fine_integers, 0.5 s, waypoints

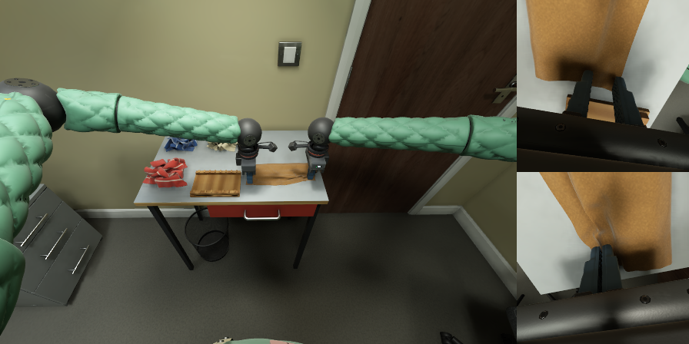R 703 -203 813, 0 0 -100, 100 0 0, 2. L 688 31 821, 1 -1 -100, -100 0 -1, 26. Base. Head 0 46. Camera 144 -2 1421, 69 0 -72, 0 -100 0
70327,-20312,81321,22239,22189,50,169,68761,3061,82139,-22216,22189,-140,2594,0,0,0,-5,8004

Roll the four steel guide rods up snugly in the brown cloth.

70329,-20387,81065,22233,22169,55,0,68380,3057,81283,-22110,22141,-229,2594,0,6,1,5,7998
